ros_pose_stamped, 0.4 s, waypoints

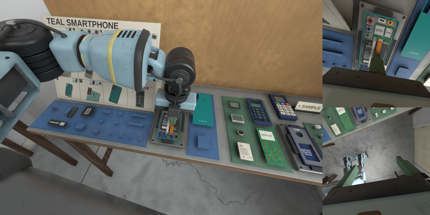R 286 -408 286, 0 0 -100, 0 -100 0, 110. L 481 55 32, 1 1 -100, 10 -99 -1, 0. Base. Head 16 50. Camera 215 21 416, 62 18 -77, 28 -96 0
right_pose: {position: {x: 0.2862, y: -0.4083, z: 0.2859}, orientation: {x: 1.000, y: 0.000, z: 0.000, w: 0.000}}
right_gripper: {position: 0.1100}
left_pose: {position: {x: 0.4813, y: 0.0554, z: 0.0316}, orientation: {x: -0.999, y: -0.051, z: -0.004, w: 0.004}}
left_gripper: {position: 0.0000}
base: {forward: 0.0000, left: 0.0000, turn_left: 0.000}
head: {pan: 0.279, tilt: 0.872}

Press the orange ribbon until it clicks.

right_pose: {position: {x: 0.2862, y: -0.4083, z: 0.2858}, orientation: {x: 1.000, y: 0.000, z: 0.000, w: 0.000}}
left_pose: {position: {x: 0.4823, y: 0.0555, z: 0.0243}, orientation: {x: -0.999, y: -0.052, z: -0.004, w: 0.004}}
